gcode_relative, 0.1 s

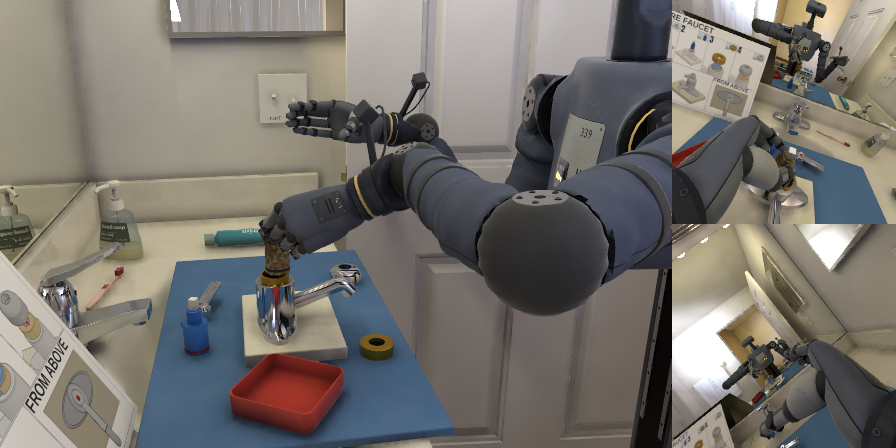R 494 -228 289, 62 78 -5, 75 -58 30, 96, tips 15 -12 123, 21 106 124, 4 106 125, -13 107 122, -28 104 102. L 552 48 177, 46 -67 -58, -82 -57 0, 7, tips 15 -32 124, 15 -63 125, 7 -45 62, -10 -43 56, -22 -42 51. Base. Camera 493 870 453, -2 -95 -31, -100 3 -1

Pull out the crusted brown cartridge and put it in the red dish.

T2 G91 G1 X-5.8 Y19.8 Z-4.1 A0.0 B0.0 C0.0 S0.0
